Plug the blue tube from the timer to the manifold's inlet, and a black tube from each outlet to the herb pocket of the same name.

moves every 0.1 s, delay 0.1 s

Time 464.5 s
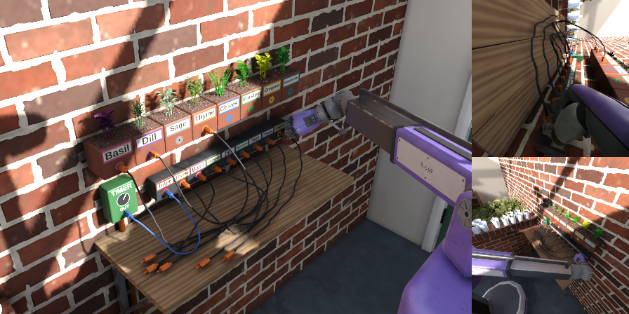C532 R545700603449565556427500432000t514538622i516562622m507532569r492529564l483531556e594660571

R497499503
R498499502
Rt502517493i502483495
Rt502520491i502480494
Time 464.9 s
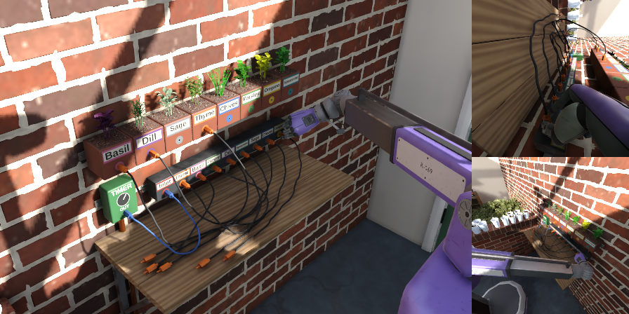C532 R545700604449565556427500432000t516538621i517562622m507532569r492529564l483531556e593660572

Rt503523489i503476492
Rt503526487i504473490
Rt504528485i505470488
Rt504530484i502469487
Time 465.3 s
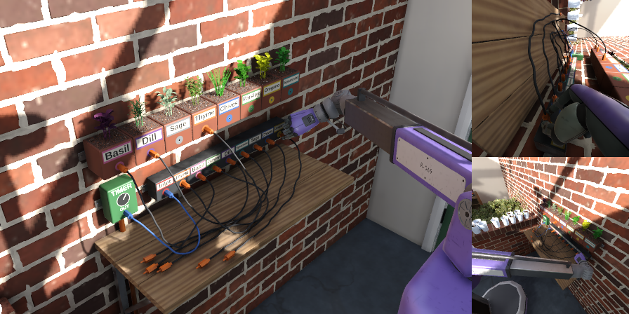C532 R545700604449565556427500432000t516539621i520561622m507532569r492529564l483531556e593660572

Rt504530483
Rt505530483i504470487
hold
hold
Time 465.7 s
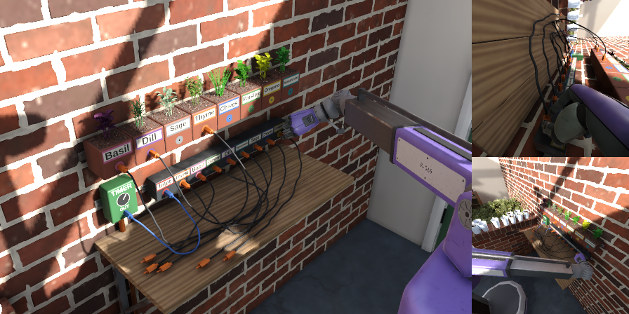C532 R544700604449565556427500432000t516539621i517561622m507532569r492529564l483531556e593660572

hold
hold
hold
hold
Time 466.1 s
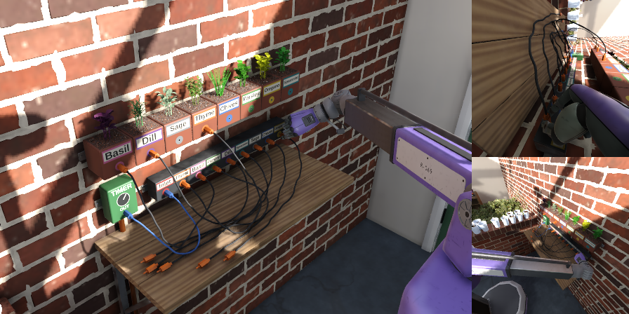C532 R544700604449565556427500432000t516539621i517562622m507532569r492529564l483531556e593660572

R499500502500498500500
R498500504500495500500t505528484i504471488
R498500505500493500500
R497500506500492500500
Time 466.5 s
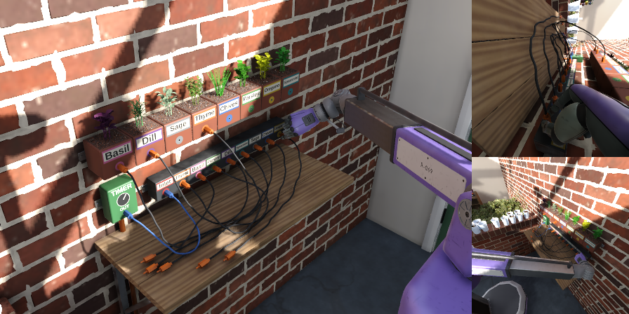C532 R544700604446565554429500429000t517540621i517562622m507532569r492529564l483531556e593660574

R497500506500493500500t503527486i504471489
R497500505500494501500
R497500504
hold
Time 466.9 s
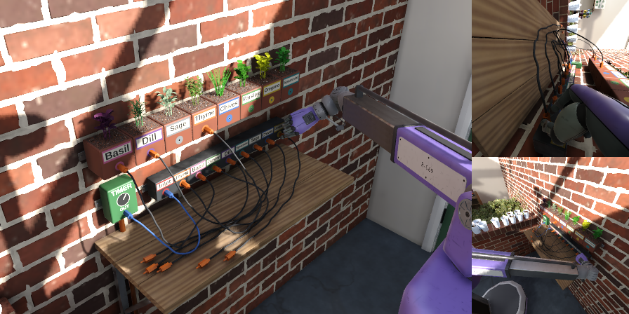C532 R544700605441565549436500423000t518540621i517562622m507532569r492529564l483531556e593660579

hold
hold
hold
hold
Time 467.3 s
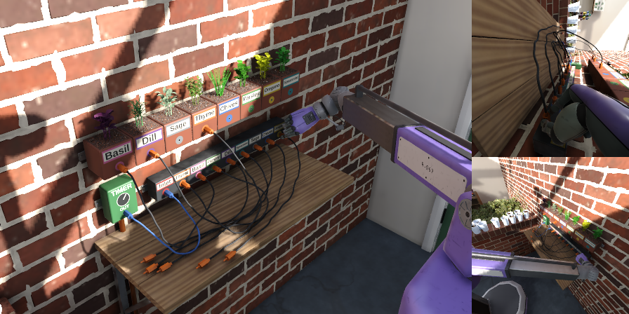C532 R544700605441565548436500423000t518540621i517562622m507532569r492529564l483531556e593661580

hold
Rt501525487i504471489
hold
hold
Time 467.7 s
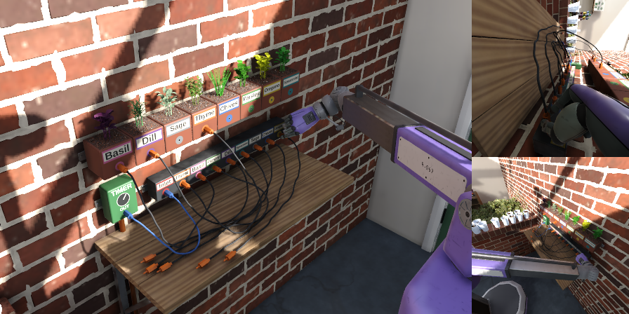C532 R544700605441565548436500423000t518540621i517562622m507532569r492529564l483531556e593661580

hold
hold
hold
hold
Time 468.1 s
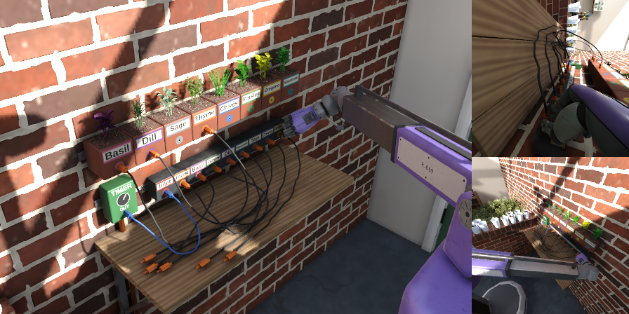C532 R544700605441565548437500423000t518540621i516562622m507532569r492529564l483531556e593661580

hold
Rt499525487
hold
hold
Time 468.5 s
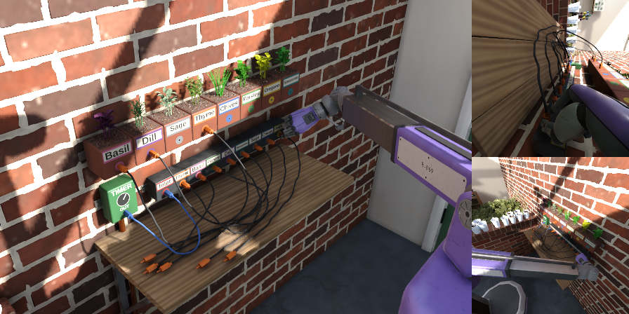C532 R544700605441565548437500423000t518540621i516562622m507532569r492529564l483531556e593661580

hold
hold
hold
hold
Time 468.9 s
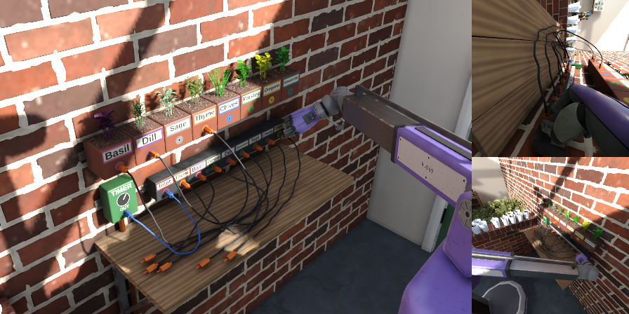C532 R544700605441565548437500423000t518540621i516562622m507532569r492529564l483531556e593661580

hold
hold
R498500501
R499500500t498523488i505473490
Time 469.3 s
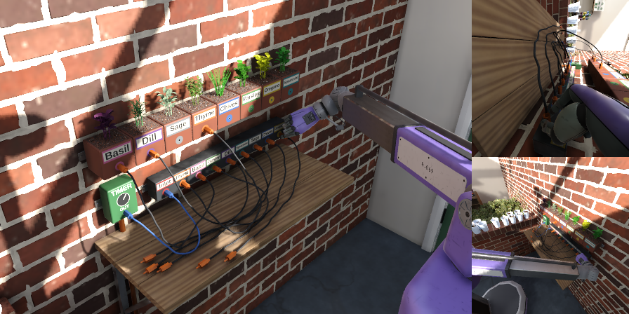C532 R544700605441565548437500423000t518540621i516562622m507532569r492529564l483531556e593661580

R499500500t498522489i505474491
Rt498517492i503481494r500500499l500500501
R499499500t500506498i501493499l500500501
Rt501500500i500501500r499500500l501500500
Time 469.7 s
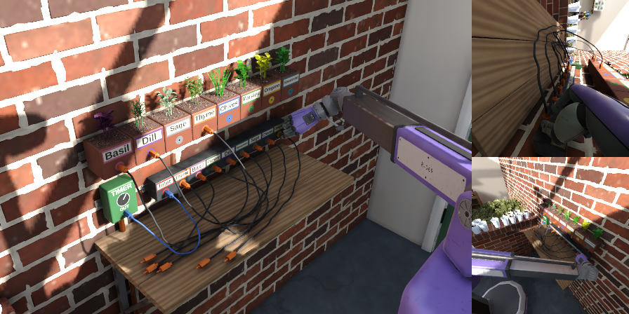C532 R544700605441565548436500423000t517539621i516562622m507532569r492529564l483531556e593661580

Rt501500500r499500500l501500500
Rt500500499i500501500r500500499
Rt500499499r500500499
Rt499497499i499502500
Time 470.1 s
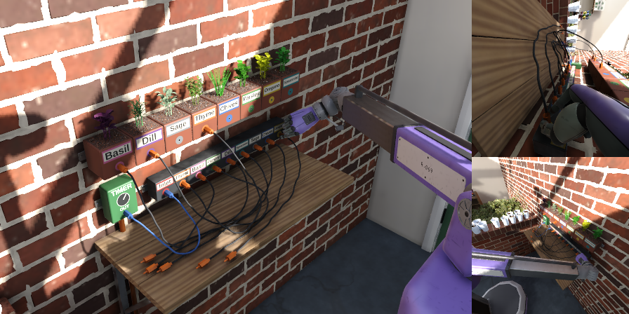C532 R544700605441565548436500423000t518537621i516564622m507532569r492529564l483531556e593661580

Rt498493500i499505500m500500504r500500503l500500504
Rt497492501m500501507l500500509
Rt498495501i500502500m500502512r500502509l500500507
Ri500499500m500502508l500501509
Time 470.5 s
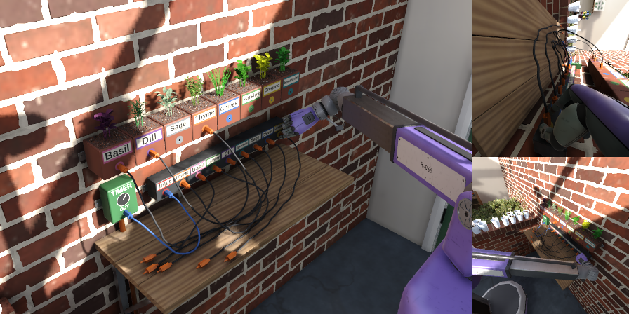C532 R544700605441565548436500423005t516531621i515568623m507533574r492529568l483530561e593661580

Ri500497500m500501504r500501505
Ri500498500m500501503r499501504l500501505
Rm499501503r499501503l500502504
R501499499500500499500m499502506r499501503l500501502
R502499497498503497500l500501502
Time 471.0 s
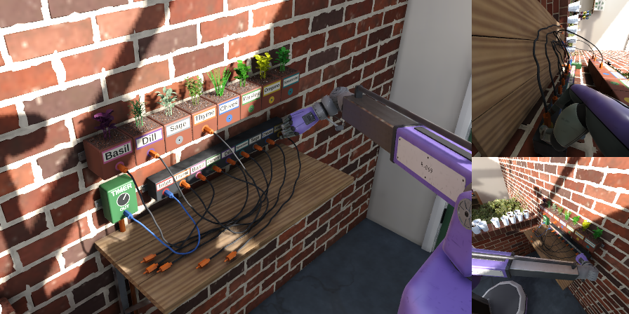C532 R544700605441565548436500423006t516530622i515566623m507535582r491531576l482531568e593661580

R504498494495506495500t499500500l500501502
R506498492493509493500
R506498492493509493500
R506499493493509493500
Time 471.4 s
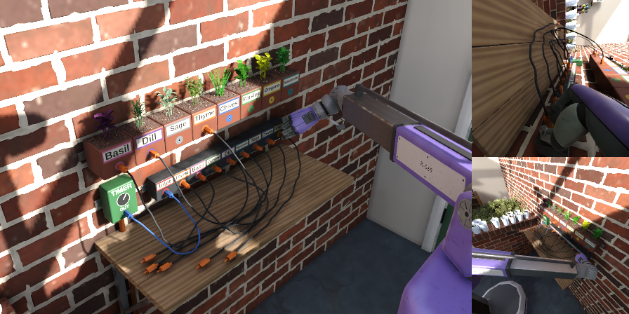C532 R545700604448571548431499427006t515530622i515566623m506536586r491532579l482532570e593658577

R505499493493508493500
R504499495496506495500
hold
hold
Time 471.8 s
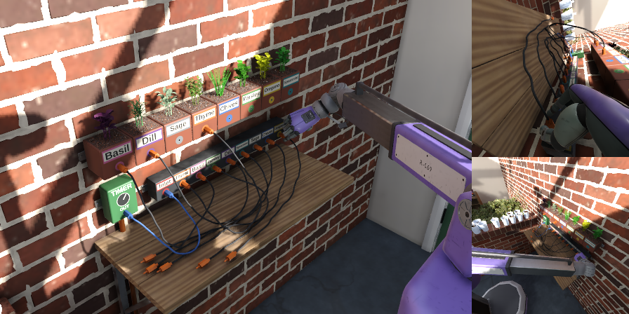C532 R547701602460579547424500435006t515530622i515566623m506536586r491532579l482533570e591655574

Rt500501500i500498500
Rt500504500i501495499
hold
Rt500504500
Rt500504500i499502500
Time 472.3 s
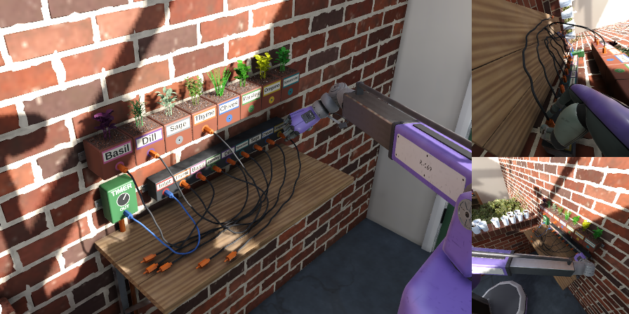C532 R548701601461579547423500436002t515532622i516562622m506536586r491532579l482533570e591655574

Rt500504500i499503501
hold
Rt500504500
Rt500504500i500498500
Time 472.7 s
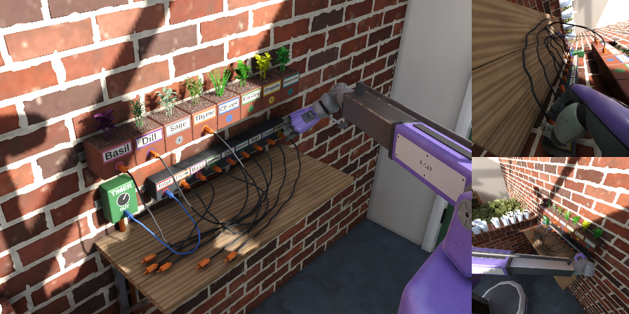C532 R548701601461579547423500436000t515537622i515564622m506536587r491532579l482533570e591655574

Ri501496499
Rt500504500i501495499
Rt500504500
Ri500503501
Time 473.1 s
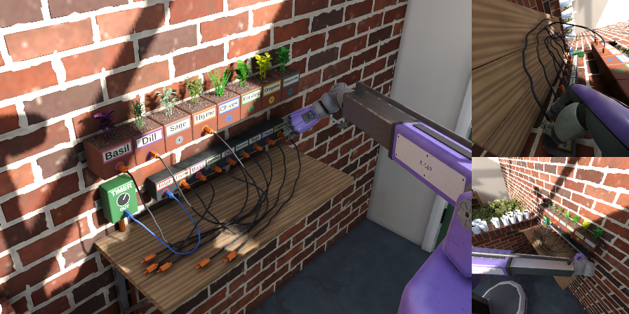C532 R548701601461579547423500436000t515540622i516561622m506537587r491532579l482533570e591655574

Rt499505500i499503501
Rt499505499
Rt500506499i500498500
Rt500507499i501496499
Rt500503499i501495499
Rt499503499
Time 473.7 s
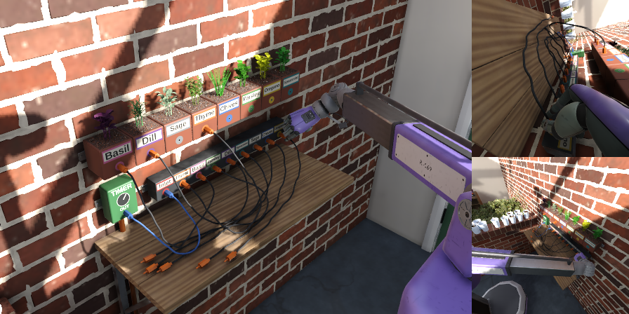C532 R548701601461579547423500436000t516542624i516561622m506538587r491532579l482533570e591655574

Rt499506498i499503500
hold
Ri499503501
Ri500503501
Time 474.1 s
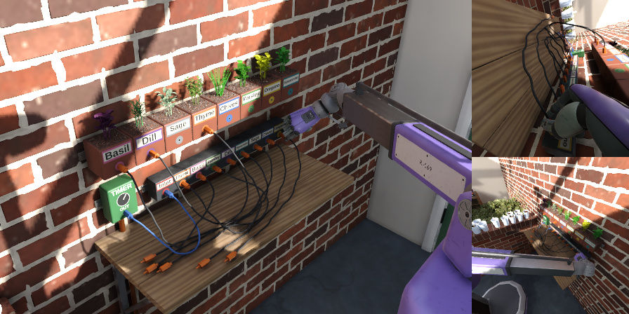C532 R548701601461579547423500436000t516543623i516563622m506537587r491532579l482533570e591655574

hold
Ri500498500
Ri500496500
Ri500495499
Ri501495499
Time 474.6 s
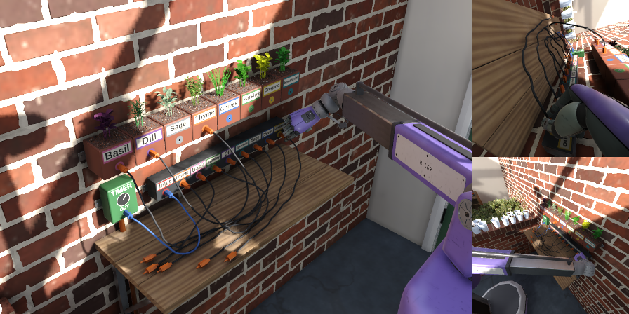C532 R548701601461579547423500436000t516543623i516563622m506538587r491532579l482533570e591655574

Rt498501499i500499500
Rt500508496i501495499m501498498r500499498l501500500
Rt500512494i501490498m501498496r501499496l501499496
Rl502499496
Rm500498496r500499496l502499496
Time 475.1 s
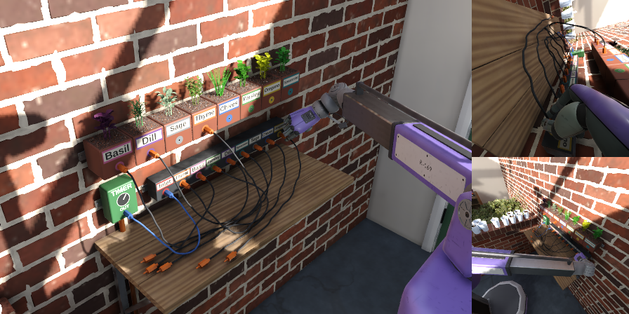C532 R547701601460579547423500436000t517543623i516560622m506537586r491531578l482532569e591655574

R499497501t499513495i501492498m500498496r500499496l502500496
R498497502t500514495m500498496r500499496l501499496
R497497504i502491498m500498496r500499496l501499496
R496499505t500516494i502488497m500498496r500499496l500499496
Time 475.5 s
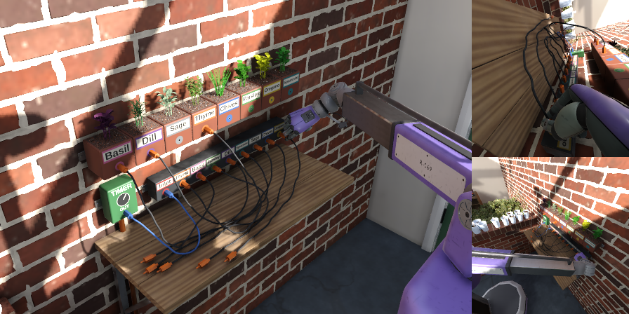C532 R547700602461579547424500436000t517543622i516559622m506537584r492530573l484531564e591655574

R495499505t500518492i502486496m500498496r500499496l501500496
Rt500521491i502484495m501499496r500499496
Rt500523489i502481493m501499496r500499496l500500498
Rt500525487i502479492m501499496r500500496l500500498
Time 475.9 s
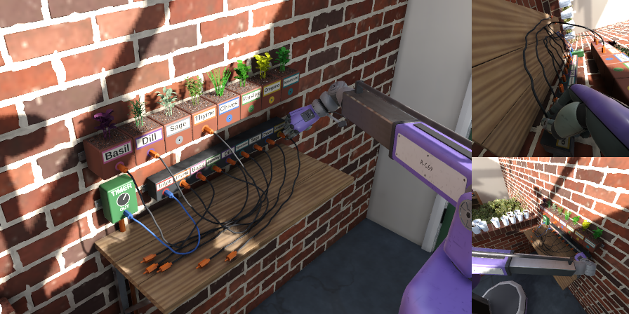C532 R547700602461579547424500436000t518543623i517559622m506535581r492529569l484531559e591654575

Ri503478492m500499496r500500496
Rm500499496
R499500501t495520490i493484494m500499496r500500497
Rt498522489i498480493m500499496
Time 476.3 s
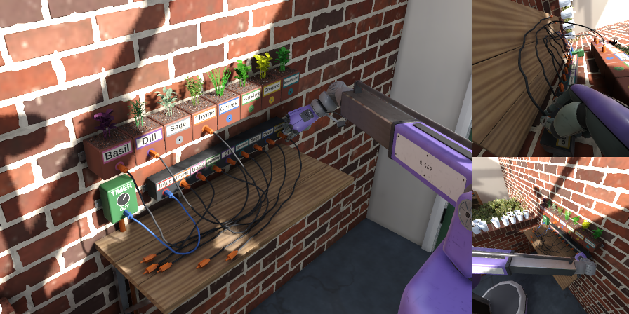C532 R547700603461579547424500435000t520545622i521559622m507535577r492528565l483531556e590655575

Rt500523488i501479492m500499496
R497500503m501499496
R497499502r500501498
R498499501t501519490i502481493m501499498r500501499l500500502
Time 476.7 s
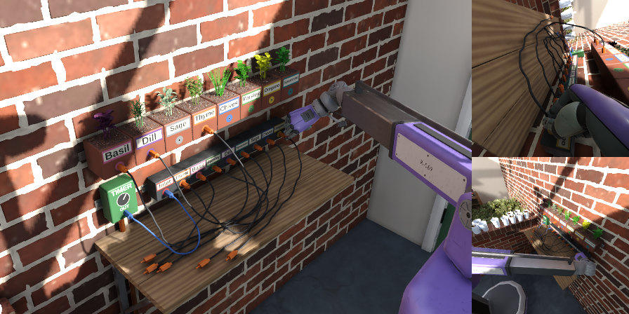C532 R547700602461579547424500435000t517546622i518559622m506534574r492528565l483531556e591655575

Rt498503497i499493498m500500503r499501505l500500505
Rt497485500i497507501m500500508r499501506l500501511
Rt497479500i496513501m500501507r499502512l499501509
Rt498478500i497514501
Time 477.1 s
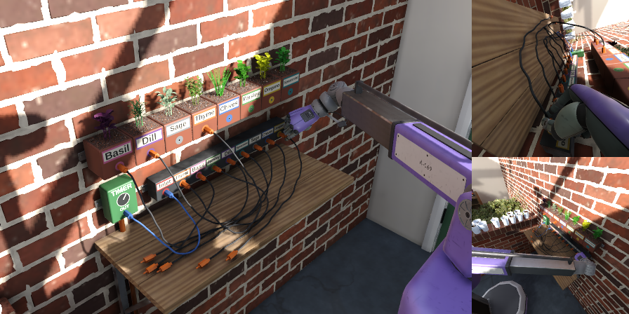C532 R547700602461579547424500435000t517542622i518560622m507534576r492529569l483530560e591654574

Rt499487500i498509500m499502507r500501504
Rt499495500i499502500r500501502l500501505
hold
Rt500501500i500499500m500501502
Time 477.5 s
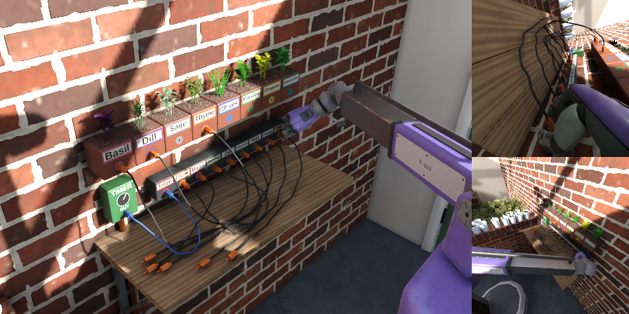C532 R546700603461579547423500436017t515522622i515572623m506536585r491531577l482532567e590654575

hold
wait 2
R501498498
R502498497
R503497496
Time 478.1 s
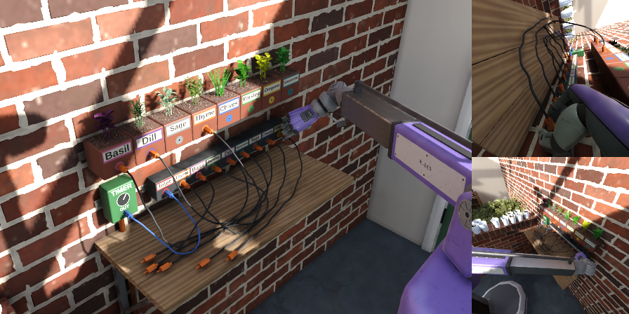C532 R546700603461579547423500436016t515523622i515571623m506537587r491532578l482532570e590654575

R504497496
R504497497
hold
R501498499
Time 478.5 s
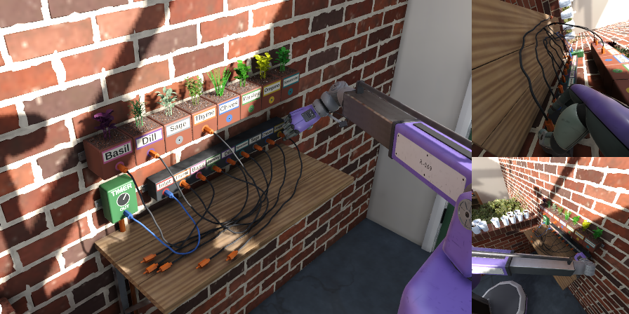C532 R548699601461579547423500436016t515523622i515571623m506537587r491532578l482532570e592654573

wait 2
R500501499
R499503500499500500500t500501500i500499500
Rt500505500i500496500
hold
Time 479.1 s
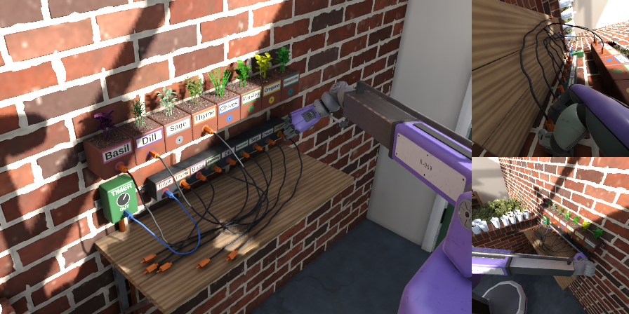C532 R548700601461579547423500436015t515523622i515571623m506537587r491532578l482532570e592654574

Ri500495500
Rt500504500i501495499
Rt500504500i501495499
Rt500504500
